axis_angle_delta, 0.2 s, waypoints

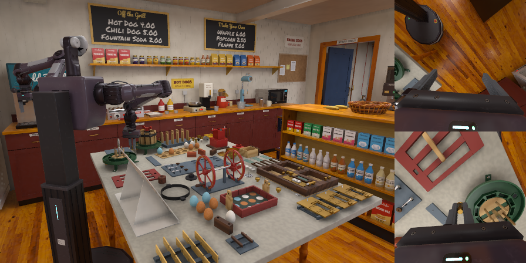R 367 -132 155, 1 0 -100, -22 98 0, 12. L 237 569 403, 0 0 -100, 0 100 0, 110. Base. Camera -1041 -986 621, 94 26 -22, 27 -96 -1

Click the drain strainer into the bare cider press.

right position: -0.5 4.5 2.3; rotation: 0.00 0.00 1.00 26.0; gripper: 0.0
left position: 0.1 0.1 0.0
base: 0.0 0.0 0.0
